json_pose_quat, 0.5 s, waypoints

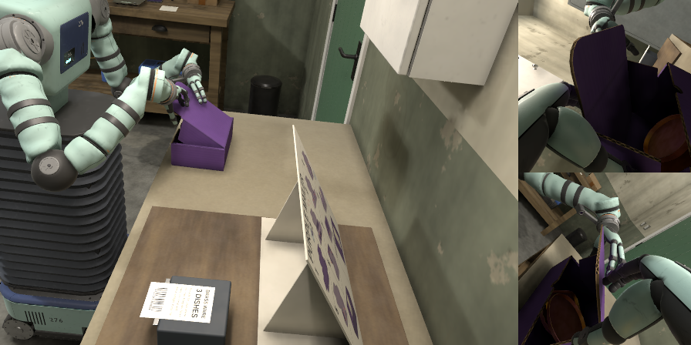R 415 -80 158, 22 31 -92, 12 93 34, 65, tips 13 2 105, 17 80 106, 3 79 105. L 452 78 124, 43 -50 -75, -16 78 -61, 77, tips 13 7 104, 17 -83 105, 4 -82 105. Base. Camera 632 -1162 657, 2 85 -53, 99 4 10
{"right": {"position": [0.415, -0.080, 0.158], "rotation": [0.101, 0.076, 0.978, 0.166], "gripper": 0.065, "thumb": [0.013, 0.002, 0.105], "index": [0.017, 0.080, 0.106], "middle": [0.003, 0.079, 0.105]}, "left": {"position": [0.452, 0.078, 0.124], "rotation": [0.183, -0.148, 0.925, -0.300], "gripper": 0.077, "thumb": [0.013, 0.007, 0.104], "index": [0.017, -0.083, 0.105], "middle": [0.004, -0.082, 0.105]}, "base": [0.000, 0.000, 0.000]}

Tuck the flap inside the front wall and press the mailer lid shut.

{"right": {"position": [0.374, -0.070, 0.182], "rotation": [0.007, 0.000, 1.000, 0.008], "gripper": 0.066, "thumb": [0.012, 0.000, 0.104], "index": [0.018, 0.079, 0.105]}, "left": {"position": [0.469, 0.090, 0.152], "rotation": [0.167, -0.161, 0.938, -0.257], "gripper": 0.081, "thumb": [0.013, 0.019, 0.098], "index": [0.017, -0.097, 0.099], "middle": [0.004, -0.098, 0.100]}}
